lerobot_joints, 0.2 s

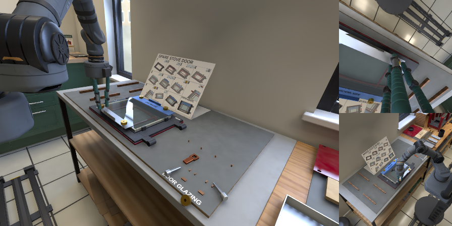R joints 39 -89 44 100 -11 41 147, 434 198 65, 0 0 -100, -95 31 0, 32. Torso joints 788. Base. Camera 123 -525 385, 67 61 -43, 69 -72 7
{"j1.pos": 38.9, "j2.pos": -88.6, "j3.pos": 43.8, "j4.pos": 100.4, "j5.pos": -10.5, "j6.pos": 41.4, "j7.pos": 146.8, "grip.pos": 25, "t1.pos": 788.3, "forward.pos": 0.0, "left.pos": 0.0, "turn_left.pos": 0.0}

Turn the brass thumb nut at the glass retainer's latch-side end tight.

{"j1.pos": 37.2, "j2.pos": -86.7, "j3.pos": 43.1, "j4.pos": 102.0, "j5.pos": -10.1, "j6.pos": 40.4, "j7.pos": 118.8, "grip.pos": 30, "t1.pos": 788.3, "forward.pos": 0.0, "left.pos": 0.1, "turn_left.pos": 0.0}
